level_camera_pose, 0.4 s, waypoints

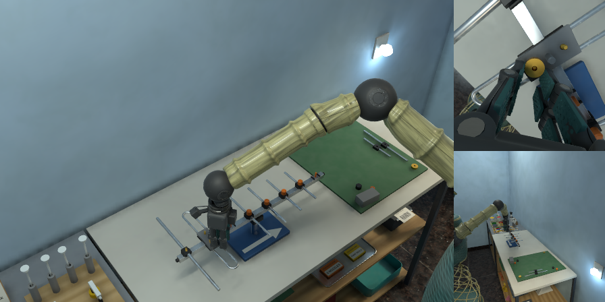R -27 1280 1030, 0 100 0, 24 0 97, 24. Base. Camera 2231, 0 67 75, 100 0 0
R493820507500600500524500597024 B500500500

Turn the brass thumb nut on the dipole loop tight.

R490820504500600500592500538014
